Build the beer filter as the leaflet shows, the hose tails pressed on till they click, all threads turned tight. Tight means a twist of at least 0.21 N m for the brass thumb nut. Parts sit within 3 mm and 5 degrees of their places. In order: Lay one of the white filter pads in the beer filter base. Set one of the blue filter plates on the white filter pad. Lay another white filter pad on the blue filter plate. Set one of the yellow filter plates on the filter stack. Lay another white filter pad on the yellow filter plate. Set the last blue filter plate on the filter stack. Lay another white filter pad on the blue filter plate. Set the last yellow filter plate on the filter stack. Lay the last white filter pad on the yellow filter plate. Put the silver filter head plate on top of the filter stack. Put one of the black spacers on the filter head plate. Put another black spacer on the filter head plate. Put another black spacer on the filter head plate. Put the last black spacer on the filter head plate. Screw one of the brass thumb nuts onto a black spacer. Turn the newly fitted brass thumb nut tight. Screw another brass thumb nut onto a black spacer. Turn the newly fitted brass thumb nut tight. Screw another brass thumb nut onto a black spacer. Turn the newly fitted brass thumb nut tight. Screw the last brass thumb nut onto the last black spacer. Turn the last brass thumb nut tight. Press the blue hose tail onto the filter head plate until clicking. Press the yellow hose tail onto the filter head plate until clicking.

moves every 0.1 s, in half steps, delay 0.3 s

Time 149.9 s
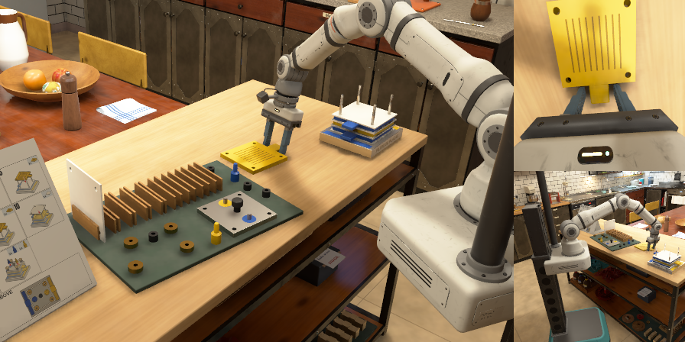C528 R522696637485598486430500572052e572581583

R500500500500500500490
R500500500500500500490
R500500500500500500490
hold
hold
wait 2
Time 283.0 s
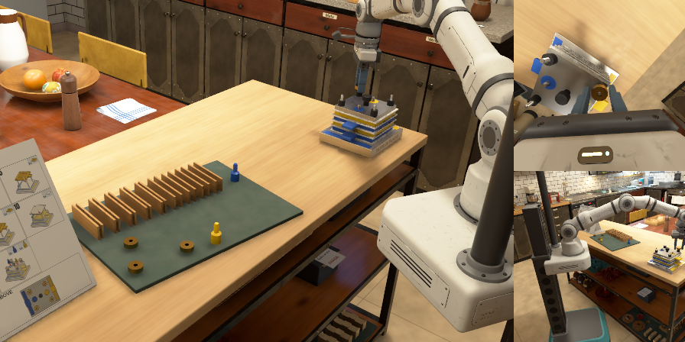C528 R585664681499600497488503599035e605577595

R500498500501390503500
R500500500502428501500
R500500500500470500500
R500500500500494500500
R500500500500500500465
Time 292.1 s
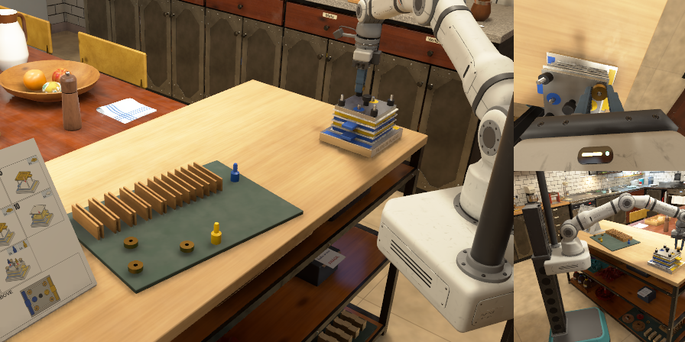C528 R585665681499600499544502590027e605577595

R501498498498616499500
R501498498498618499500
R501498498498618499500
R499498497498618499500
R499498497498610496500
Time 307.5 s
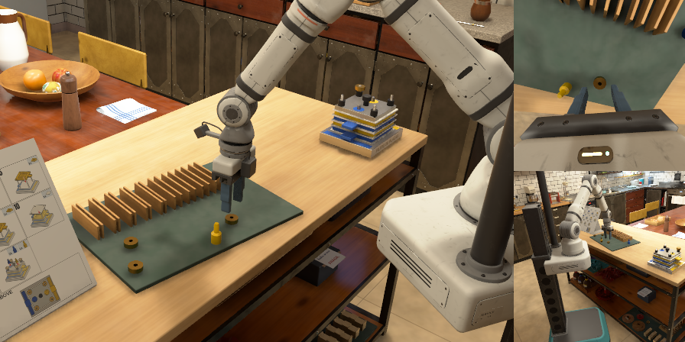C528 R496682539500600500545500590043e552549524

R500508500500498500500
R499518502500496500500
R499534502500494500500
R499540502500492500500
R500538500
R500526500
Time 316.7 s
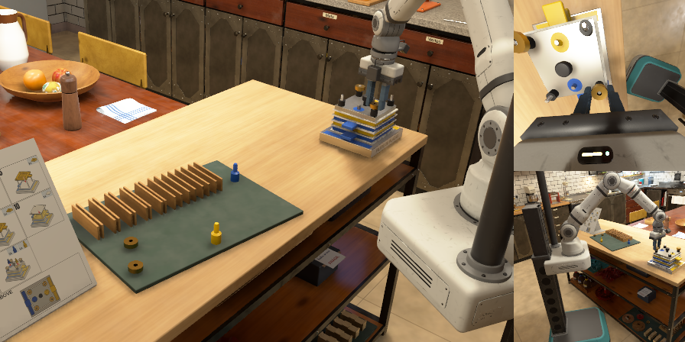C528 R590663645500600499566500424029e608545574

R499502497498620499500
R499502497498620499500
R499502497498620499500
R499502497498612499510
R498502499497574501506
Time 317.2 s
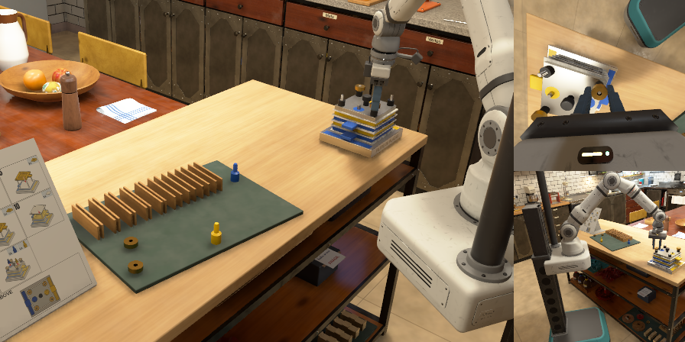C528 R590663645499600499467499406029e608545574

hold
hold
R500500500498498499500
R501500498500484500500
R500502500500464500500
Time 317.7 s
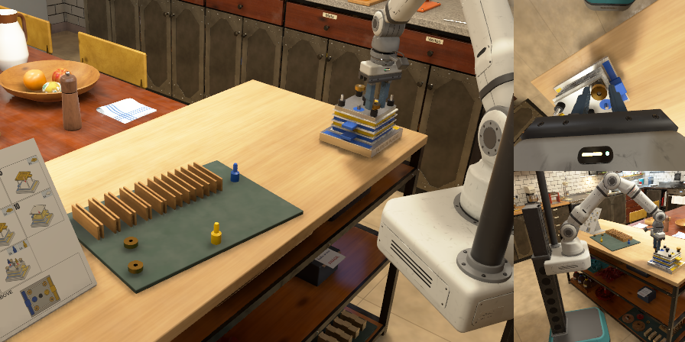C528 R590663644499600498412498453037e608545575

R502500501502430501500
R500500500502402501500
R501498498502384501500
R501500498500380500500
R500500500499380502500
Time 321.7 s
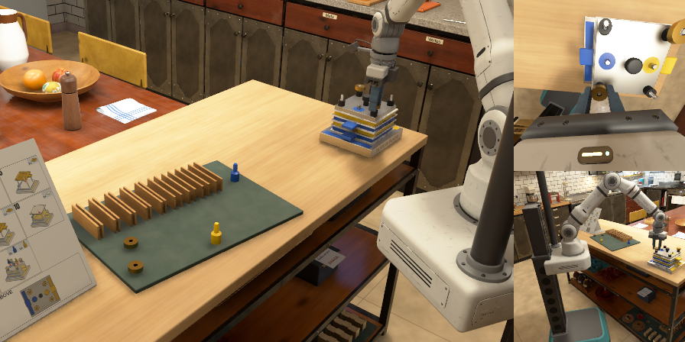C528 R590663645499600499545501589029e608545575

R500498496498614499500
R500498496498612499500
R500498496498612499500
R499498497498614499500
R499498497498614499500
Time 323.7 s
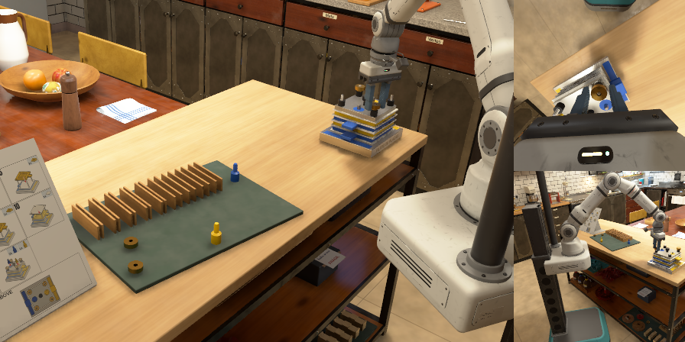C528 R590663644500600498412499452035e607545575

R500498500
hold
hold
R500500500500484500500
R500502500500464500500
R500502500500430500500
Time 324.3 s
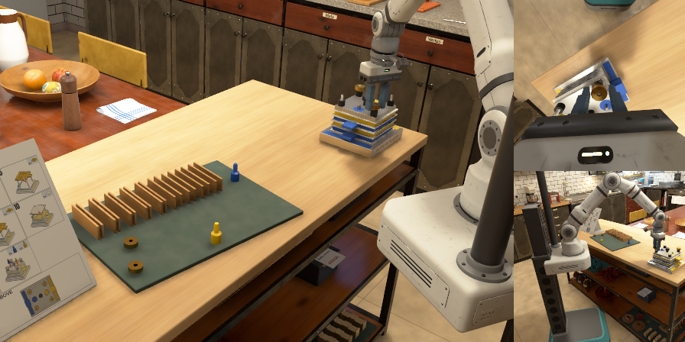C528 R590663644500600498412499452035e608545575

R500500500501402503500
R500498500501386503500
R500498500502382501500
R500500500502382501500
R500500500500382500500
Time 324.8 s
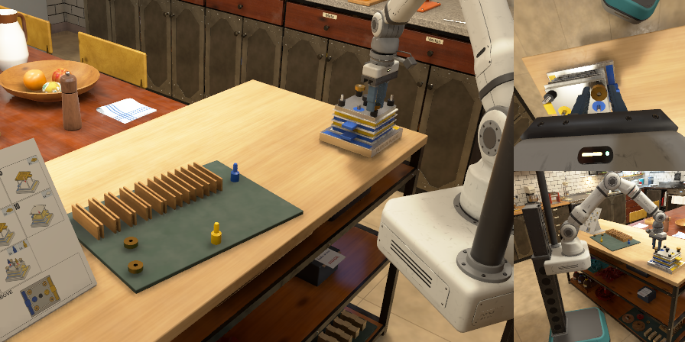C528 R590664644500600498440498420035e607545575

R501500498499382502500
R500500500499380502500
R500500500501380503500
R500500500502382501500
R501498498502382501500
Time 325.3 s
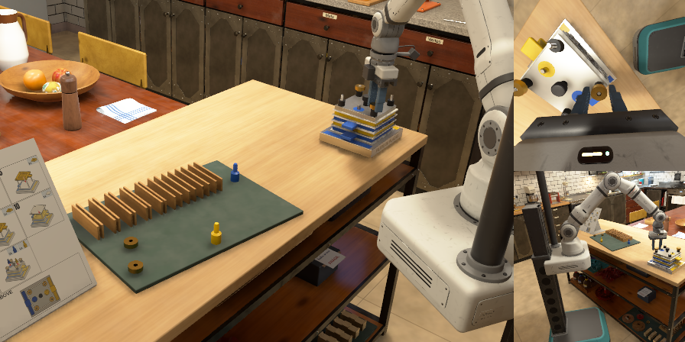C528 R590664644500600498538498407035e607545575

R500498500502382501500
R500500500501382503500
R500500500499382502500
R500500500500380500500
R500500500502380501500
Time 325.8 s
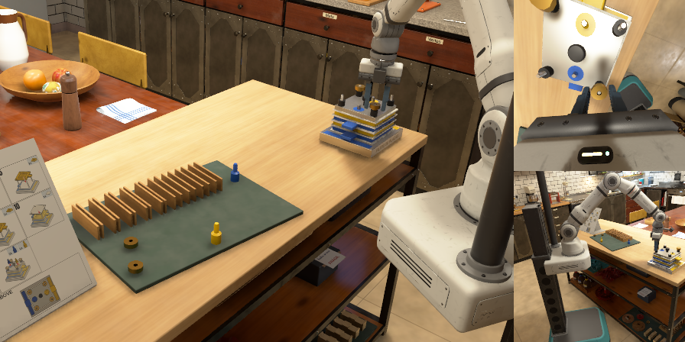C528 R590663644500600498599500485035e607545575

R501500498502382501500
R501498498502382501500
R500498500502382501500
R500500500499382502500
R500500500499382502500
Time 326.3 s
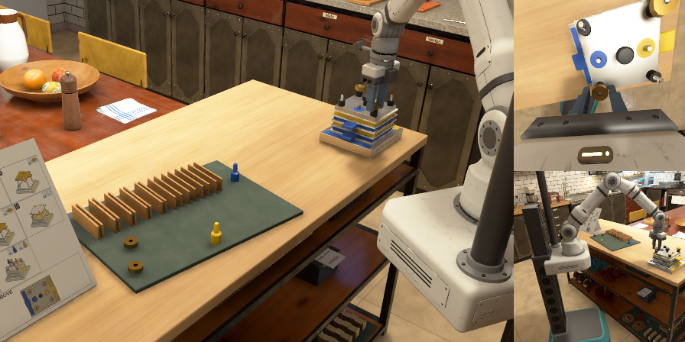C528 R590664644499600498571502570035e607545575

R500500500502380501500
R500498500502380501500
R500498500502382501500
R500500500501382503500
R500500500501390503500
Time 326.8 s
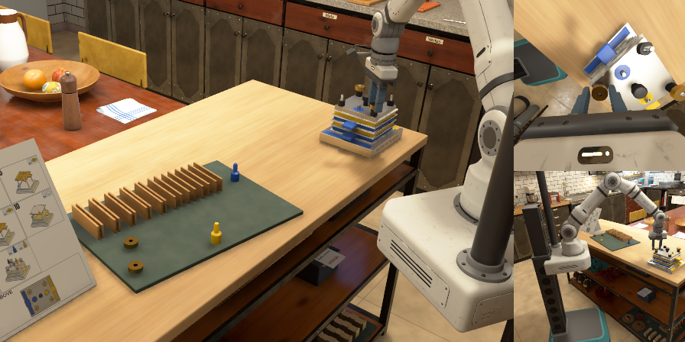C528 R590664644500600498467502594035e607545575

R501500498500428500500
R500500500500470500500
R500500500500494500500
R500498500500500500465
hold
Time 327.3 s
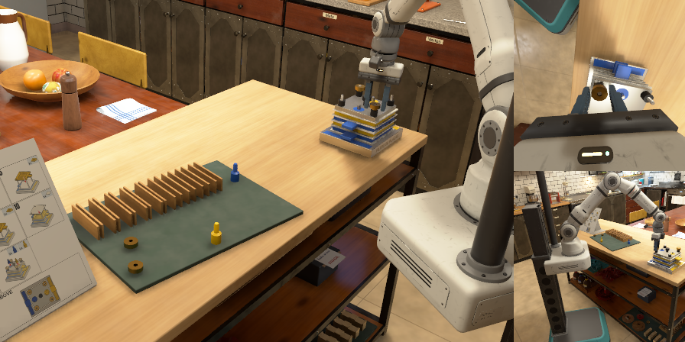C528 R590664644499600498406500534035e607545575

R500500500
hold
R500500500500508500500
R500500500500544500500
R500500500500584500500
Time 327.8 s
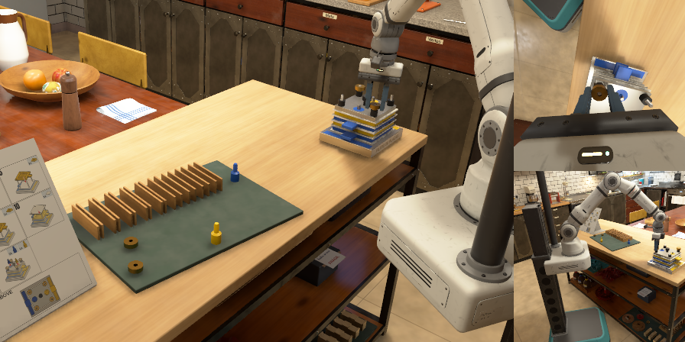C528 R590663644500600498404500528029e607545575

R500500500499606497500
R500500500499612497500
R501500498499612497500
R501500498498614499500
R501500498498614499500
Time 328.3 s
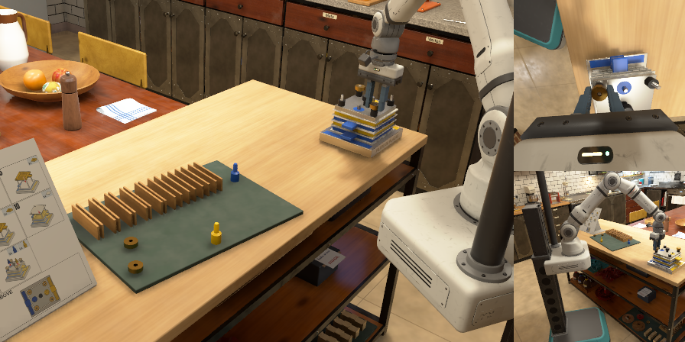C528 R589664644499600498428501569028e608545575

R501500498498614499500
R501500498497612498500
R502500497497612498500
R502500497497612498500
R502500497498614499500
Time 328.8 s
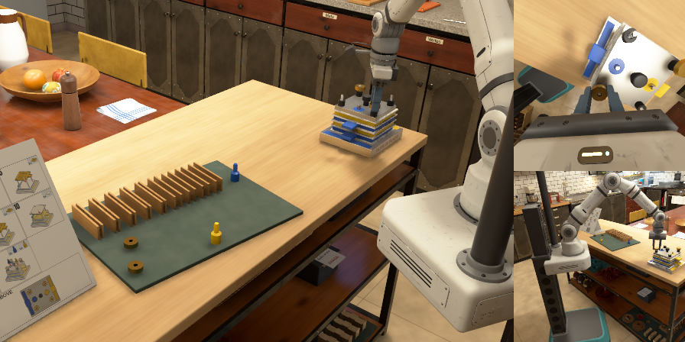C528 R589664645499600499518501598028e608545575

R502500497498614499500
R500500496498614499500
R498500499498612499500
R498500499498612499500
R500500500498614499500
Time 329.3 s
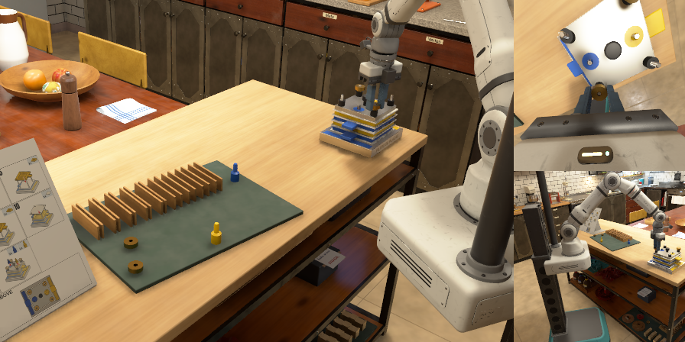C528 R590664645500600498592501540028e607545575

R501498498498614499500
R501498498498614499500
R501498498498612499500
R501498498498612499500
R501498498498612499500
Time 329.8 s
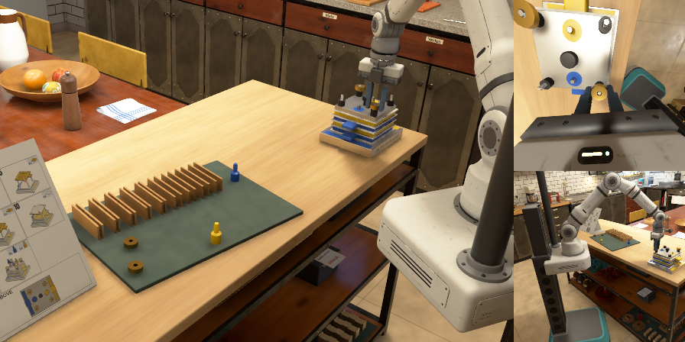C528 R590664645499600498589500455027e608545575

R501498498497614498500
R501498498497614498500
R501498498497614498500
R501498498497612498500
R501498498497612498500
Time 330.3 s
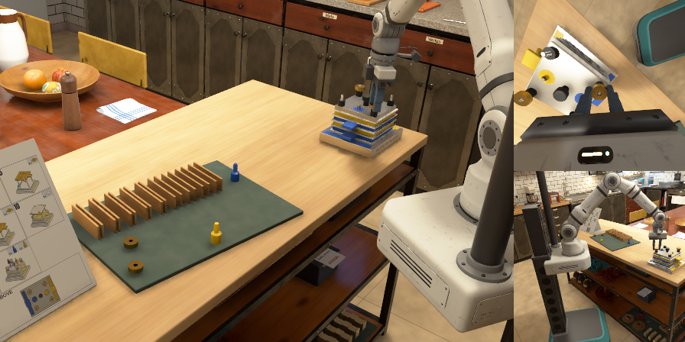C528 R590664645499600499502499400027e608545575

R501498498497606498510
R499498497498570499508
R499498497498530499500
hold
hold
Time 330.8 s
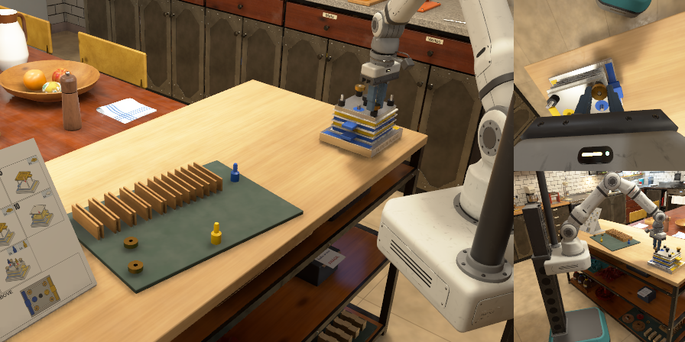C528 R590664645500600499419499441027e607545575

hold
hold
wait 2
R501500498500484500500
R501502498500464500500
R500502500501430503500
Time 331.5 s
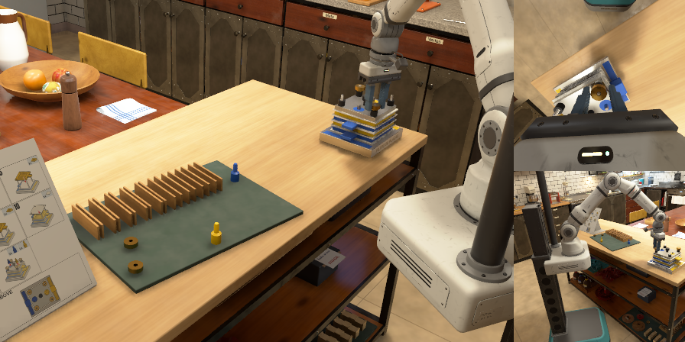C528 R589664644500600498412499452035e607545575

R500500500501402503500
R502498501501386503500
R500498500502382501500
R500500500502382501500
R500500500500380500500
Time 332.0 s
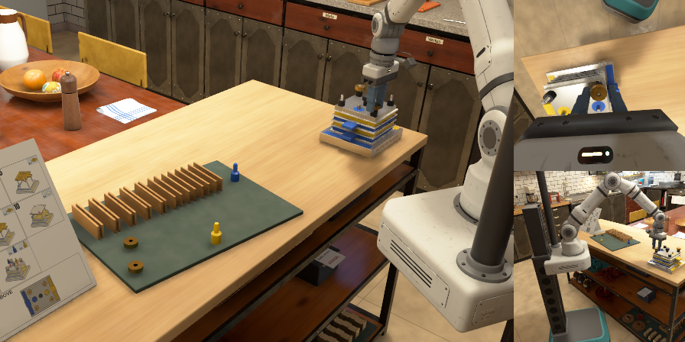C528 R590664644499600498440498420035e607545575

R500500500500380500500
R500500500501382503500
R501500498501382503500
R501498498501382503500
R500500500500382500500
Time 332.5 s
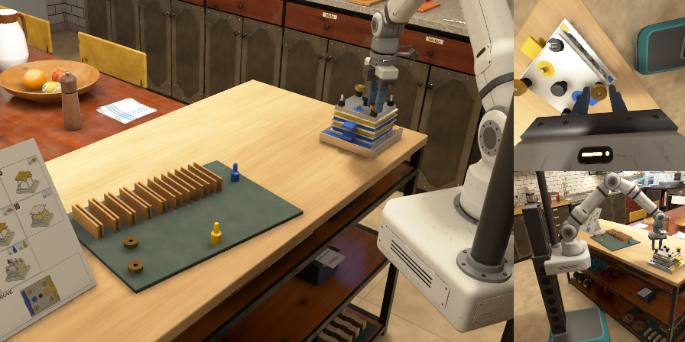C528 R590664645500600498538498408035e607545575

R500500500500382500500
R500500500502380501500
R500498500501380503500
R500498500501382503500
R500500500502382501500
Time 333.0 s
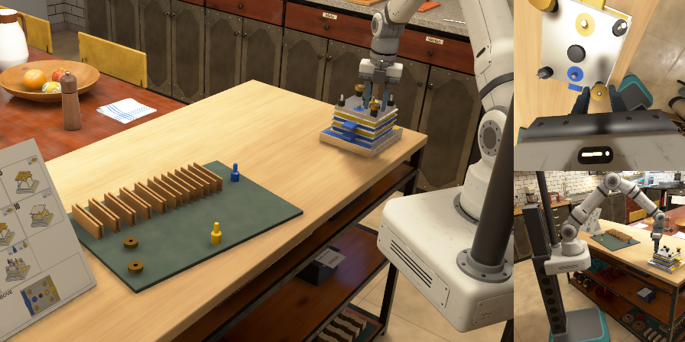C528 R590664644500600498599500485035e607546575

R500500500502382501500
R501500498500382500500
R500500500500382500500
R500500500502380501500
R500498500501380503500
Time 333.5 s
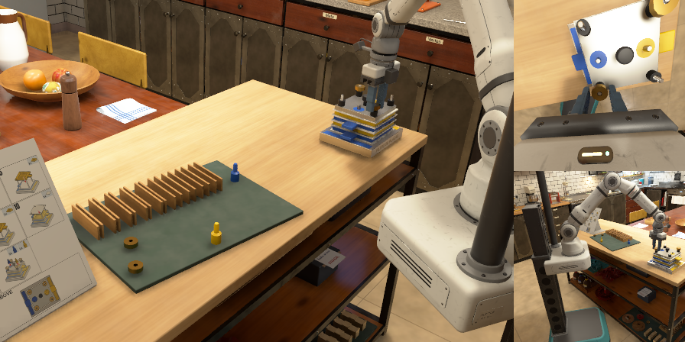C528 R590664644499600498564502577035e608545575

R501498498501382503500
R500500500502382501500
R500500500502382501500
R500500500502382501500
R500500500500390500500
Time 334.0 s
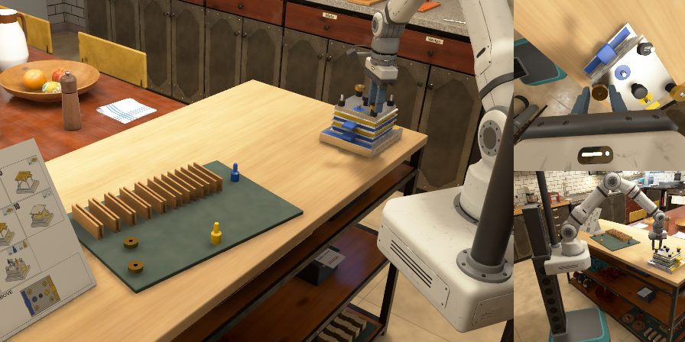C528 R590664644499600498467502594035e608545575

R500500500500426500500
hold
hold
R501498498500500500465
hold
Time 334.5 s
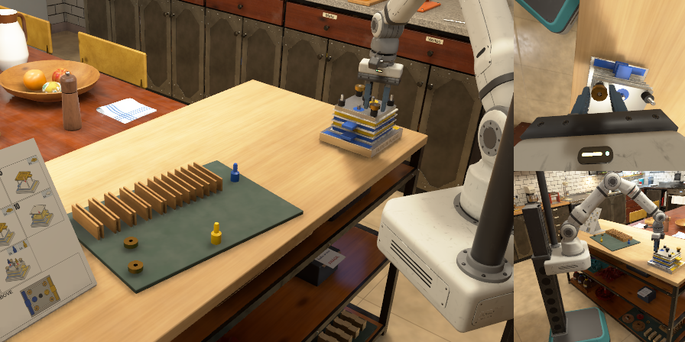C528 R590664644500600498406501534035e607545575

hold
R500500500
R500500500500508500500
R500500500500544500500
R500500500500584500500
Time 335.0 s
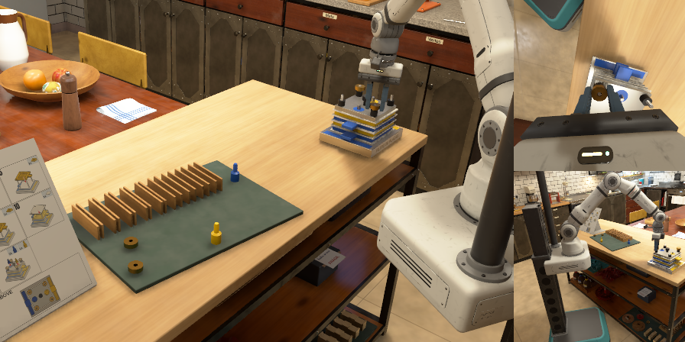C528 R590664644500600498404501528028e607545575

R500500500500608500500
R500500500498612499500
R503500499498614499500
R503500499498614499500
R501500498498612499500
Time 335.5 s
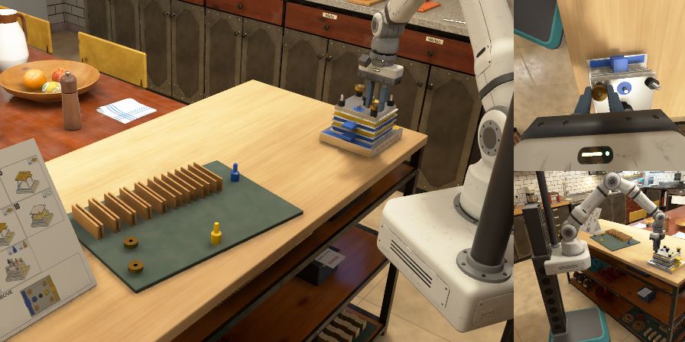C528 R589664644499600498428501569028e607545575

R501500498498612499500
R501500498497614498500
R501500498497614498500
R501500498497612498500
R501500498498612499500
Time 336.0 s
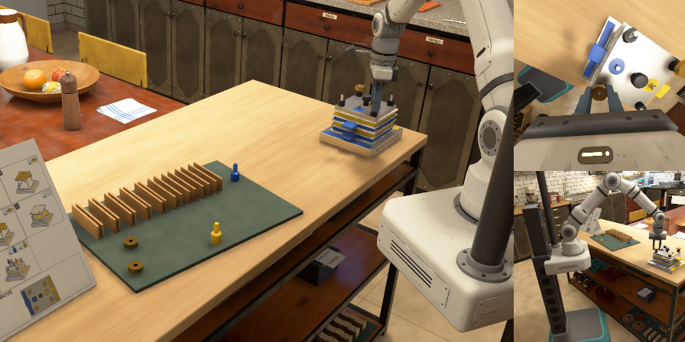C528 R590664645499600499517501599027e608545575

R502500497498614499500
R500498496497614498500
R500498496497614498500
R500498496497612498500
R499498497498612499500
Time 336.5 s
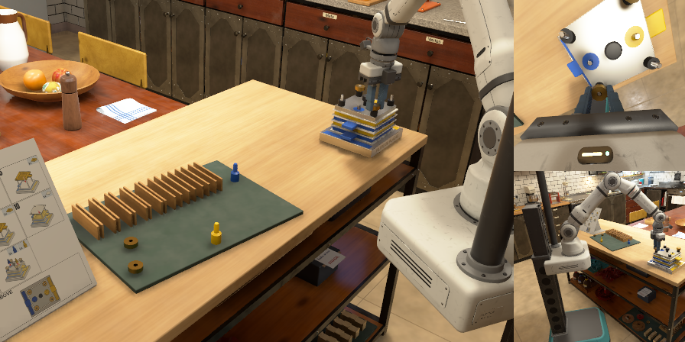C528 R590664645499600499592501540027e608545575

R499498497498612499500
R499498497497614498500
R499498497497614498500
R499498497497614498500
R499498497498612499500
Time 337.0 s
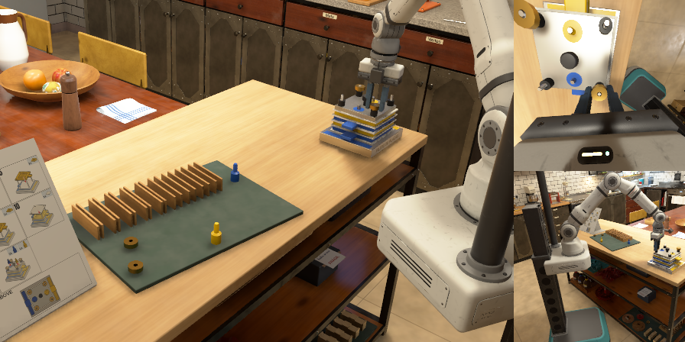C528 R590664645499600499584500446027e608545575

R499498497497612498500
R499498497497614498500
R499498497497614498500
R499498497498614499500
R498498499498612499500
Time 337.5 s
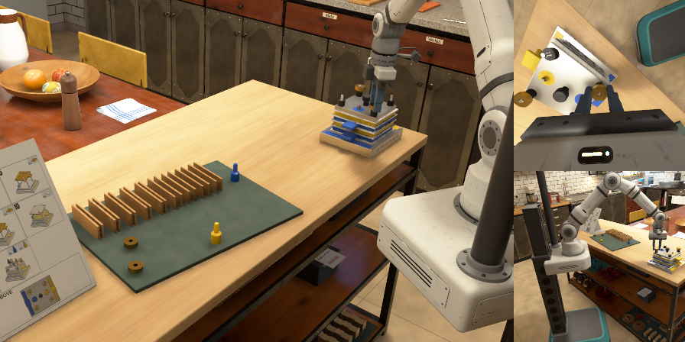C528 R590664645499600499502499400027e608545575

R498498499498606499510
R498498499498570499508
hold
hold
hold
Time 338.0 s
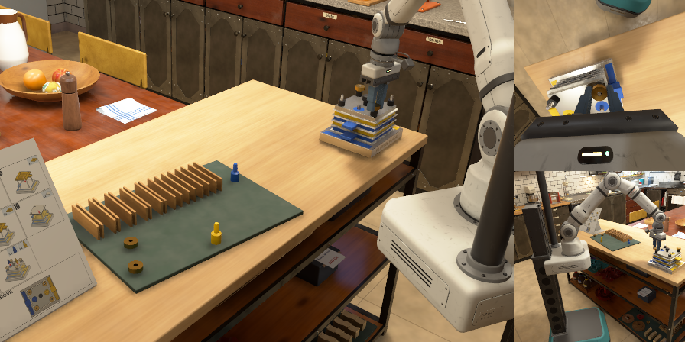C528 R590664645500600499419499441027e607545575

R501500498500500500500
hold
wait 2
R500500500500484500500
R500500500500464500500
R500500500499430502500
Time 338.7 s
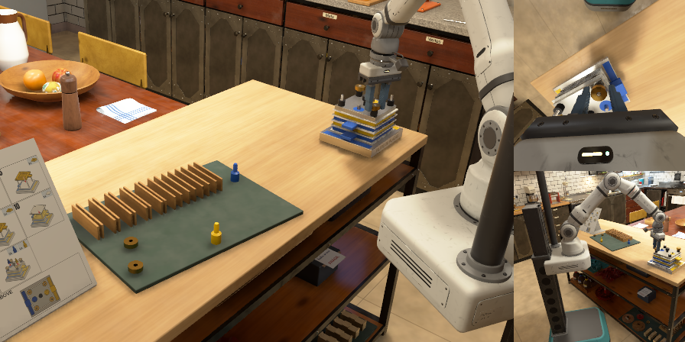C528 R590664644500600498412499452035e607545575

R500500500501402503500
R502500501501386503500
R500500500502382501500
R500500500502382501500
R500500500502382501500
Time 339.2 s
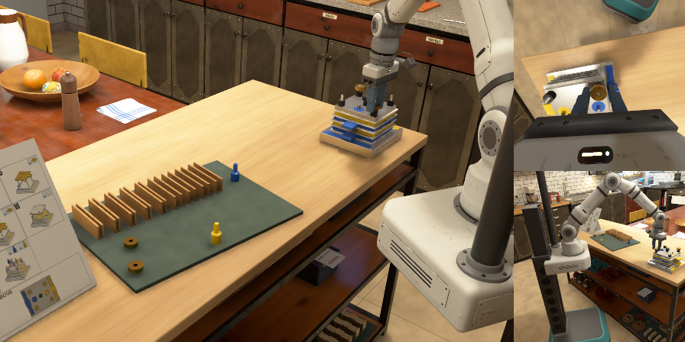C528 R590664644499600498440498420035e607546575

R500498500500382500500
R500500500500380500500
R500500500499380502500
R501500498501382503500
R501498498501382503500
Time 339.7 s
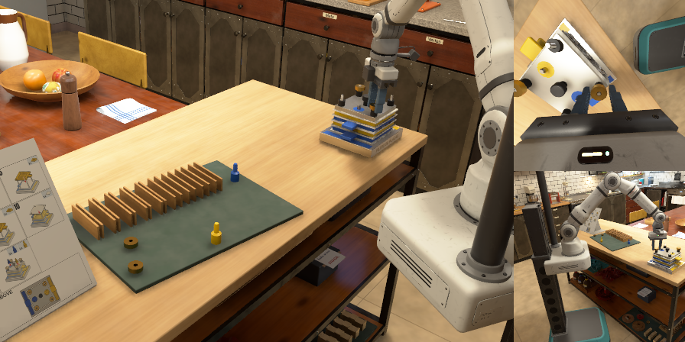C528 R590664644500600498538498407035e607545575

R500498500502382501500
R500500500500382500500
R500500500500382500500
R500500500501380503500
R500498500501380503500
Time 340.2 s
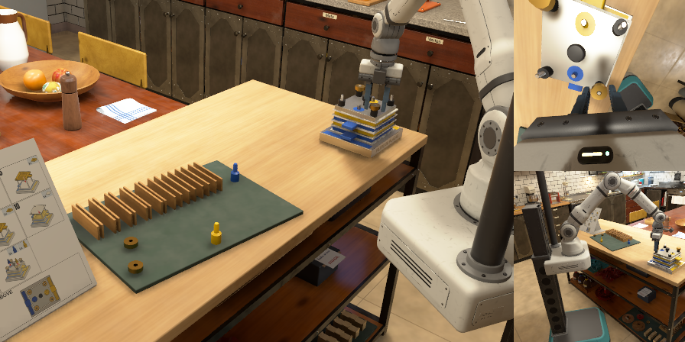C528 R590664644499600498599500485035e607545575

R500500500502382501500
R500500500502382501500
R500500500500382500500
R501500498500382500500
R500500500502380501500
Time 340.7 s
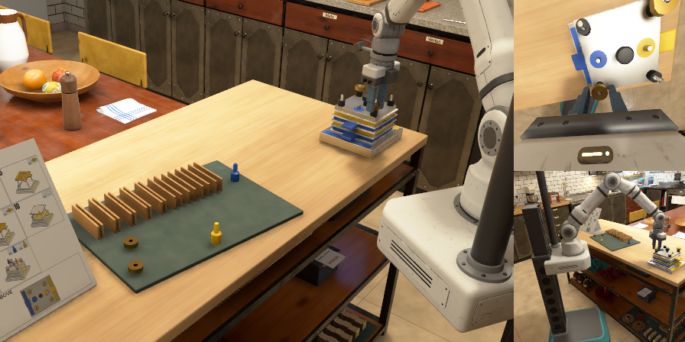C528 R590664644499600498564502577035e607545575

R500498500501380503500
R500498500501382503500
R500500500502382501500
R500500500502382501500
R501498498500388500500
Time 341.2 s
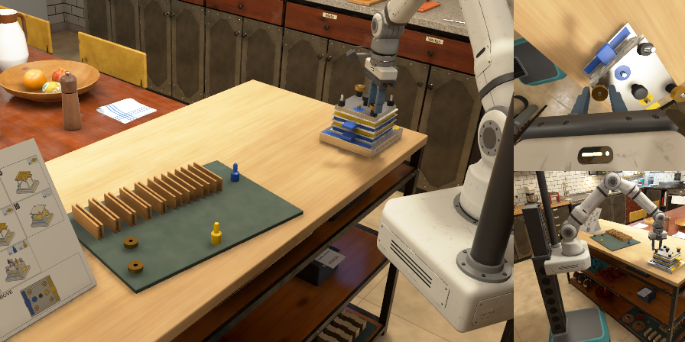C528 R590664644500600498466502594035e607545575

R501500498500428500500
R500500500500470500500
hold
R500500500500500500465
hold
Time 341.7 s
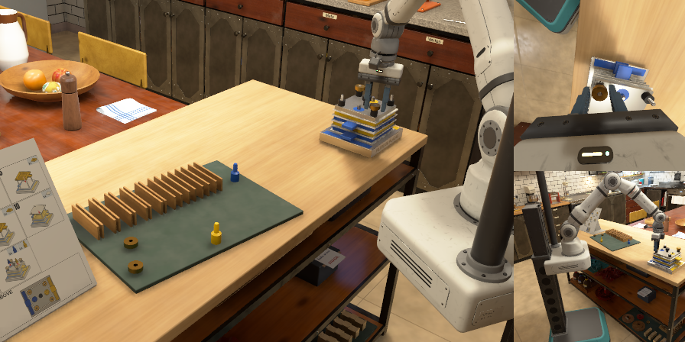C528 R590664644500600498405501531035e607545575

hold
hold
hold
hold
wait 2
R500498500500506500500
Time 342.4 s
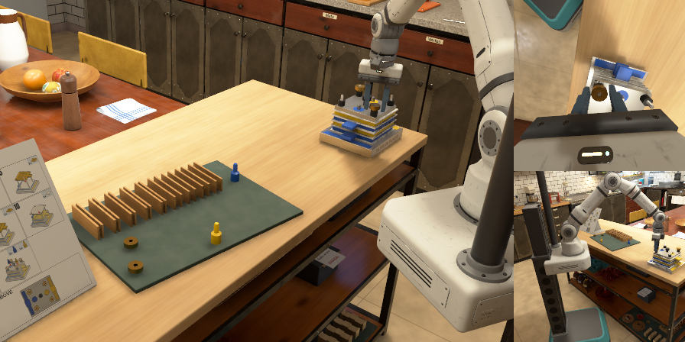C528 R590664644500600498404501528033e607546575

R500498500500542500500
R500498500500582500500
R500498500500606500500
R500498500498610499500
R501498498498612499500
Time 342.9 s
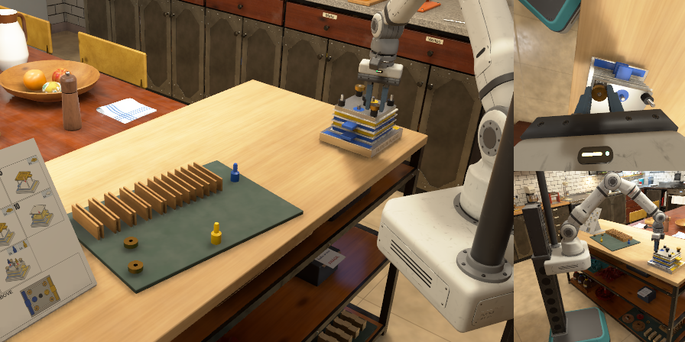C528 R590664644500600498407501538027e607546575

R503498499498612499500
R503498499498612499500
R501498498497610498500
R502498497497610498500
R502498497497610498500
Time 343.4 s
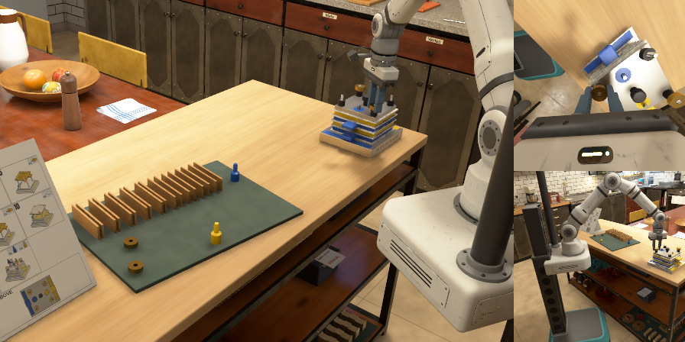C528 R589664645499600499477501597027e608545575

R502498497497612498500
R502498497497612498500
R502498497497610498500
R500498496496610500500
R500498496496612500500
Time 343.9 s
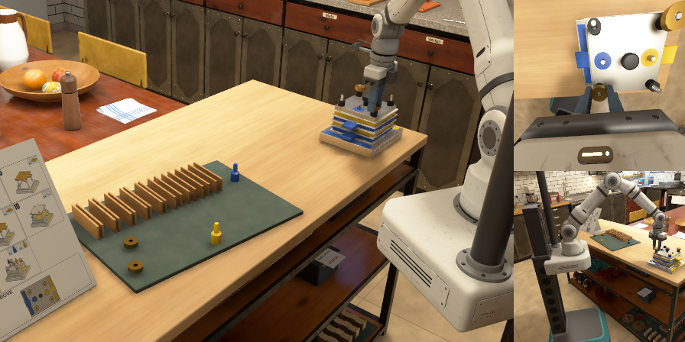C528 R589664645499600499566501575027e607545575

R500498496497612501500
R500498496498612499500
R500498496498612499500
R499498494498612499500
R498498496498604499500
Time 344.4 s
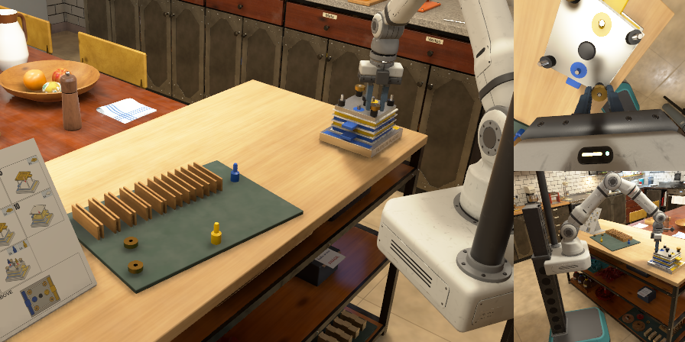C528 R590664645500600499599500488027e607546575

R498498496498570499500
hold
hold
hold
R498498496497530501500
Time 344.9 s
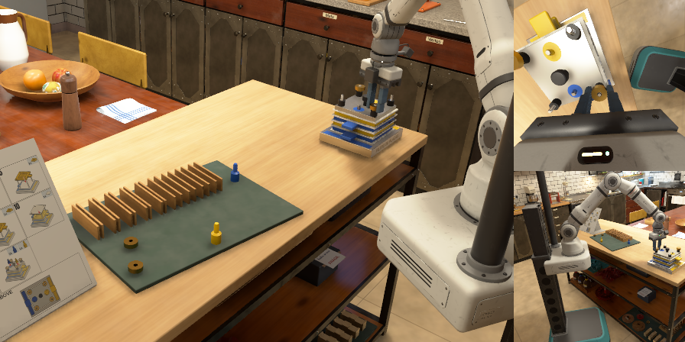C528 R590664645500600499559499419027e607545575

R498498496497558501500
R498498496498572499500
R498498496498568499500
R498498496498546499500
hold
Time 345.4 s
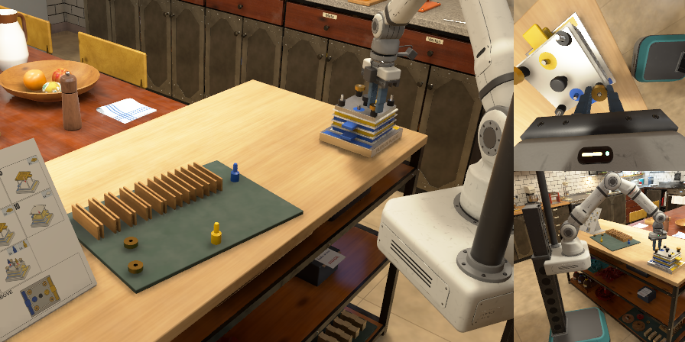C528 R590664645500600499538499408027e608546575

hold
hold
R499498497499522502500
R499498497499540502500
R499498497498548499500
